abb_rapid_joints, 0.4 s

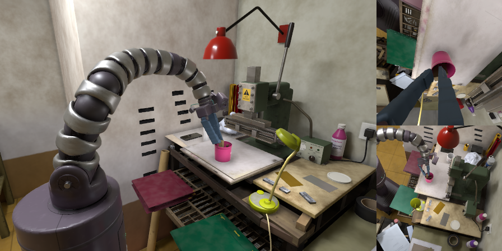R joints 4 10 -29 13 27 24 74, 585 240 217, 29 -23 -93, 67 74 3, 18. Torso joints 147. Camera 219 -642 594, 23 93 -30, 97 -24 -1
MoveAbsJ [3.9,10.1,-29.0,13.4,27.2,24.5,73.7], vmax, fine, tool0;
g_MoveTo 17.6;
Set_torso [147.0];

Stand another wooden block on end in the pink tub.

MoveAbsJ [4.0,10.2,-29.9,13.9,28.5,23.7,73.7], vmax, fine, tool0;
g_MoveTo 11.9;
Set_torso [148.7];
